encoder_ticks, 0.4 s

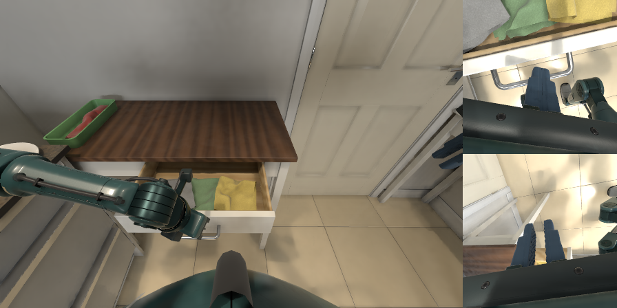R joints 130 91 -106 119 -85 98 -61, 368 -414 1039, 26 0 -97, -97 1 -26, 13. L joints 85 41 -109 135 51 -72 78, 344 95 827, 32 -15 -94, -42 -91 0, 0. Torso joints 345. Base. Head 0 42. Camera 113 0 1280, 74 0 -67, 0 -100 0
3531,3079,843,3400,1077,3168,1354,13,3020,2510,807,3588,2629,1227,2932,0,345,0,0,2048,2048,2525

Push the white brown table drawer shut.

3532,3079,843,3400,1077,3169,1354,13,3002,2514,777,3584,2566,1245,2950,4,345,0,0,2048,2048,2525
